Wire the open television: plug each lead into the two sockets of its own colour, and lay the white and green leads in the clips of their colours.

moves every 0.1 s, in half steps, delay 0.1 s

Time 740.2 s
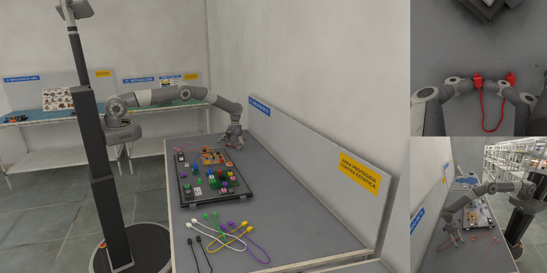C521 R541682664496600504431494572016t500479657i530624657m500518660r470625656e463570624

Rt500499500i500499501m500498499r500499501
Rt500501499i500497503m500495497r500495504
Rt500503497i500494505m500492494r500493506
Ri500492506m500492495r500493506
Rt500506498i500492506m500491496r500492506
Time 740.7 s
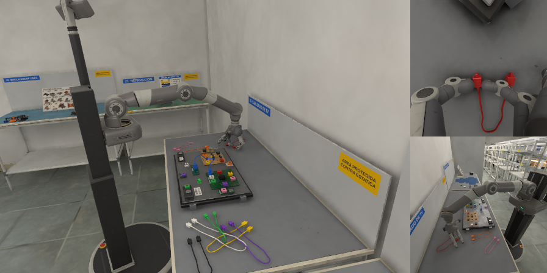C521 R541682664496600504431494572012t500480657i530621660m500515659r470620661e463570624

Ri500492506m500492497r500492506
Ri500492505r500492506
Ri500492505r500492505
Ri500492505r500492505
Rt500502499i500498501m500496498r500497502
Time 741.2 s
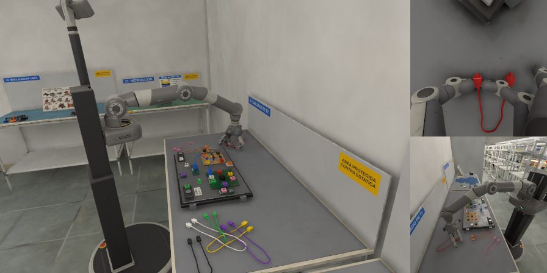C521 R541682664495600504431494572011t500481657i530609668m500515659r470610668e463570624

Rt500500499i500503498m500499500r500503498
Rt500498500m500501500
Rt500497500i500504498m500503500
Rt500496500i500502499m500504499
Rt500495501i500504497m500506500r500504497
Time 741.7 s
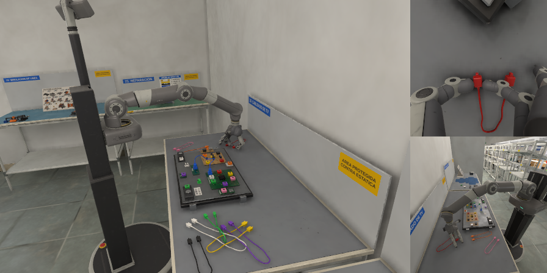C521 R541682664495600504431494572016t500479657i530612666m500517660r470612667e463570624

Rt500494501i500508495r500508494
Ri500508494r500509493
Rt500495502i500507495r500508493
Ri500505496r500506495
hold
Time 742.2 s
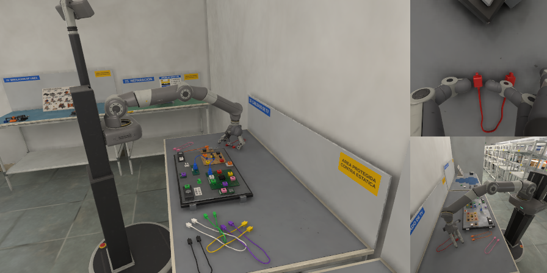C521 R541682664496600504431494572026t500474657i530621660m500523660r470621660e463570624

Ri500502498
Rt500498502
Ri500501499
Ri500504496
R500496500
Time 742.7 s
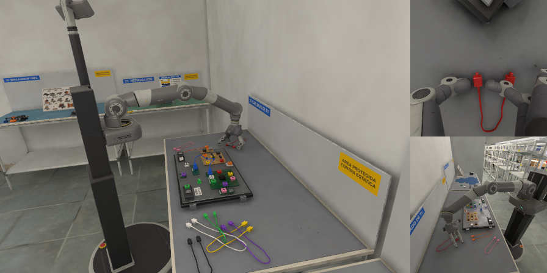C521 R541682664496600504431494572027t500473658i530621660m500523660r470625657e463569624

R500482500500496500500
R500476500500488500500t500501500
R501478504500478500500t500503499
R501494504500478500500
R501512502
